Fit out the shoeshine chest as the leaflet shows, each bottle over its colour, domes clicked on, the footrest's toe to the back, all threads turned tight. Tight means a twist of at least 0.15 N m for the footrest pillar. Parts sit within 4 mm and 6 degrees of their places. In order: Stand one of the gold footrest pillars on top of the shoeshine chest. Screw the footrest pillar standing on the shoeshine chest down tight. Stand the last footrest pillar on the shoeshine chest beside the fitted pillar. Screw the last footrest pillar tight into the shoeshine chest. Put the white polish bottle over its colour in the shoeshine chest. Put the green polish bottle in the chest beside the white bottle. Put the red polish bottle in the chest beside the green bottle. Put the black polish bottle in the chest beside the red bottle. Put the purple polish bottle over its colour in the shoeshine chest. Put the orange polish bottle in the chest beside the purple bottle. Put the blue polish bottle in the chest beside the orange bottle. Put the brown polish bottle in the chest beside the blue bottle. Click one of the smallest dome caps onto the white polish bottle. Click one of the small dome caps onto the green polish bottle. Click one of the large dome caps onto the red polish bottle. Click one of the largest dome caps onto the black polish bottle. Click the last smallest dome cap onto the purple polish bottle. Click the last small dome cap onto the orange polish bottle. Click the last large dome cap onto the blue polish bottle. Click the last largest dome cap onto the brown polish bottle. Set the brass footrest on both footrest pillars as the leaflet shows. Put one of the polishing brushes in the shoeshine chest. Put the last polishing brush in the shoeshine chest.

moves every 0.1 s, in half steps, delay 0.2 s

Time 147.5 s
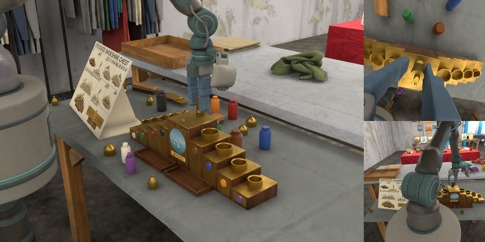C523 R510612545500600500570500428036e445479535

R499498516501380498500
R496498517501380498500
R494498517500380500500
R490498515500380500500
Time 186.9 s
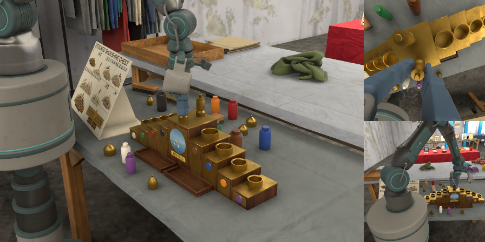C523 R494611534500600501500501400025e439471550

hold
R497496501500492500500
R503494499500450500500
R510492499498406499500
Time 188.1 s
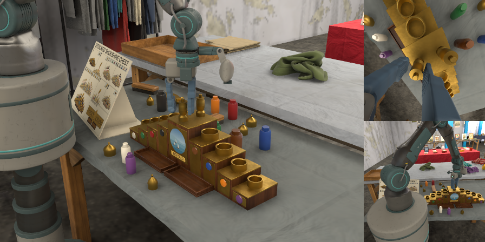C523 R498611538499600499599501510036e441473553

R488498516500380500500
R485498512500378500500
R485496509502378501500
R482496505502380501500
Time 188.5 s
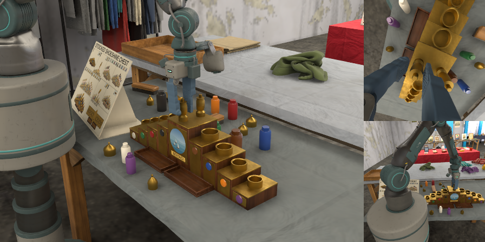C523 R496611541501600499555500584036e440471554

R482496503500380500500
R479498499500380500500
R482498495500380500500
R484498492500380500500
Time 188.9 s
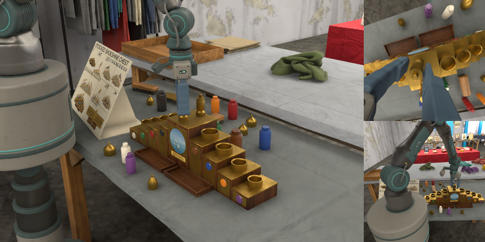C523 R493611541501600500470500595036e438470554

R486498489499380502500
R488496485499380502500
R493496486500380500500
R495496485500380500500
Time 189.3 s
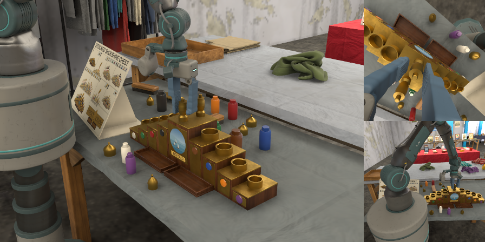C523 R490611539500600500407500537036e437469552

R499498483500380500500
R502498485500378500500
R508498491498378499500
R512498496498388499464
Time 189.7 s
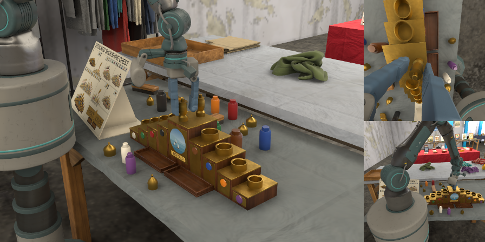C523 R490611536500600501413500451036e437470550

R507498500498430499500
R500496500500474500500
R499496502
hold
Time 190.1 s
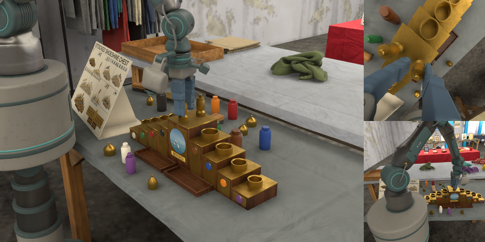C523 R492611535499600500450500413025e438471550

hold
R497496501500508500500
R495498504501550498500
R490500508501594498500
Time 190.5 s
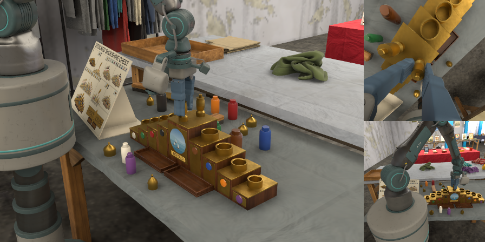C523 R492611535499600500448500414024e438471550

R491500511500616500500
R492502512500620500500
R496502514500622500500
R499502513500622500500
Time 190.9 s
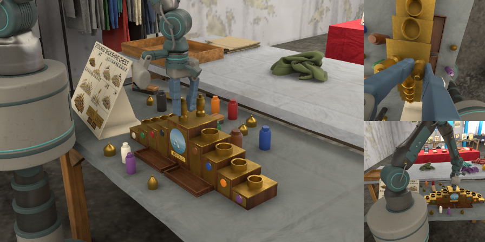C523 R491611537500600500403500474024e438470551

R501502513503620499500
R504502512503620499500
R505502510501620498500
R506502509501620498500
